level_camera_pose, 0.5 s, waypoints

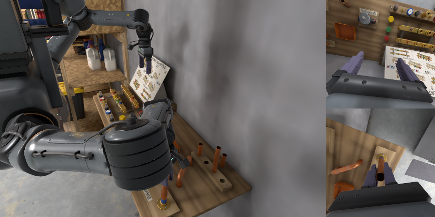R 23 604 504, 8 100 -4, -56 1 -83, 22. L -96 403 1113, 0 100 0, -43 0 90, 94. Base. Camera 767, 1 51 86, 100 -2 0
R506651376508600496444501417022 L476601528500600500457500590094 B500500500

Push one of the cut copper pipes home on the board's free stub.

R506654376508600496444501417000
